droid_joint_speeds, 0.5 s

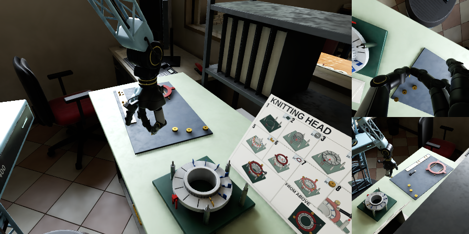R joints 12 29 30 125 -28 32 -85, 569 121 142, 1 0 -100, -55 83 0, 0, tips 0 -11 175, 30 97 175, 0 8 177, -30 96 176. Torso joints 580. Base. Camera 476 -516 632, 23 79 -57, 96 -28 0

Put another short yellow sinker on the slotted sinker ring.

[0.62, 0.03, 0.15, -0.11, -0.03, 0.14, -0.91, 1.00, 0.000, 0.000, 0.000, 0.000, -0.002, -0.001, 0.000, 0.000, 0.000, 0.000, -0.006, 0.000, 0.000, 0.000, 0.000, 0.000]
